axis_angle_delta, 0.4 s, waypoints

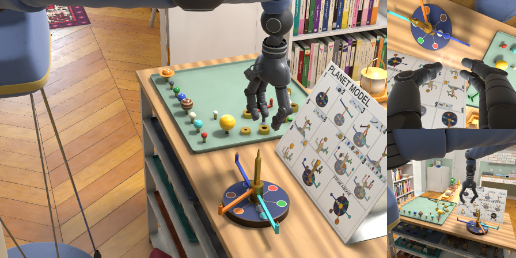R 713 -311 191, -3 -1 -100, -36 93 0, 42, tips 0 -32 176, 15 32 178, -15 31 178. Base. Camera 274 -1669 1047, 15 83 -53, 98 -18 -1

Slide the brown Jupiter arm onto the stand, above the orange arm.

position: 5.3 11.5 -2.1; rotation: 0.01 -0.03 1.00 25.4; gripper: 4.2; thumb: 0.0 0.0 0.0; index: 0.0 0.0 0.0; middle: 0.0 0.0 0.0
